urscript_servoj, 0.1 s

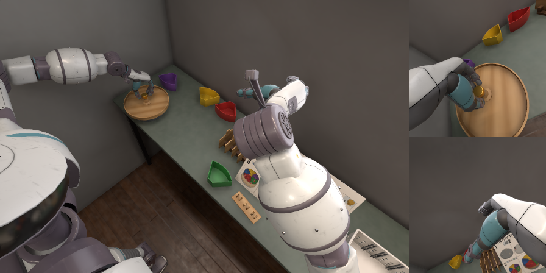R joints 73 38 -35 133 43 -93 113, 610 -46 586, 41 74 -54, 88 -48 1, 119, tips 21 -14 152, 30 130 154, 6 130 154. L joints 16 88 -27 98 78 -42 14, 549 631 121, -13 0 -99, -99 1 13, 38, tips 21 -29 153, 34 -87 155, 9 -87 155. Torso joints 561. Base. Camera 173 -271 1024, 39 42 -82, 73 -68 -1
servoj([1.2687, 0.6576, -0.6039, 2.3227, 0.7490, -1.6235, 1.9703]) # right
rq_move(0) # right
set_thumb([0.021, -0.014, 0.152]) # right
set_index([0.030, 0.130, 0.154]) # right
set_middle([0.006, 0.130, 0.154]) # right
servoj([0.2812, 1.5345, -0.4716, 1.7177, 1.3589, -0.7291, 0.2369]) # left
rq_move(174) # left
set_thumb([0.021, -0.029, 0.153]) # left
set_index([0.034, -0.087, 0.155]) # left
set_middle([0.009, -0.087, 0.155]) # left
set_torso([0.561])
set_base([0.000, 0.000, 0.0000])

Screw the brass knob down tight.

set_middle([0.006, 0.130, 0.155]) # right
servoj([0.2762, 1.5378, -0.4741, 1.7767, 1.1207, -0.7941, 0.6745]) # left
rq_move(175) # left
set_thumb([0.021, -0.028, 0.153]) # left
set_index([0.034, -0.086, 0.155]) # left
set_base([0.000, 0.000, -0.0001])
